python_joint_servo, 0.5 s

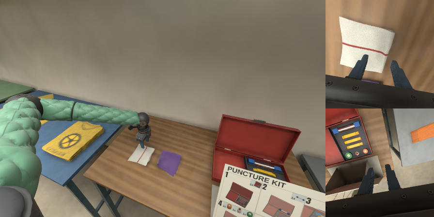R joints 111 83 -108 113 93 -91 -148, 627 -561 357, 0 0 -100, -4 -100 0, 26. L joints 79 63 -105 114 74 -69 -37, 642 351 73, 0 0 -100, 100 -4 0, 52. Torso joints 798. Base. Camera 138 30 758, 77 29 -56, 35 -94 0
right.servo_j([1.929, 1.445, -1.884, 1.969, 1.625, -1.591, -2.581])
right.gripper.move(0.026)
left.servo_j([1.378, 1.102, -1.835, 1.993, 1.296, -1.213, -0.654])
left.gripper.move(0.052)
torso.move(0.798)
base.move(0.000, 0.000, 0.000)

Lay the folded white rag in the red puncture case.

left.servo_j([1.335, 1.048, -1.868, 1.920, 1.266, -1.150, -0.716])
